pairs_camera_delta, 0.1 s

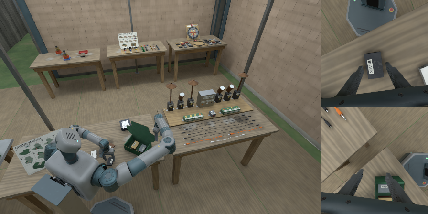R -15 295 1614, 0 77 64, -57 53 -63, 72. L -496 518 1622, 1 76 65, -100 -3 4, 72. Base. Camera 1474, -1 -76 -65

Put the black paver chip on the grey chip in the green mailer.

R: position x=+0 y=+0 z=+0 | L: position x=+0 y=+13 z=+11 rotation rx=+0.1 ry=+0.1 rz=-0.1
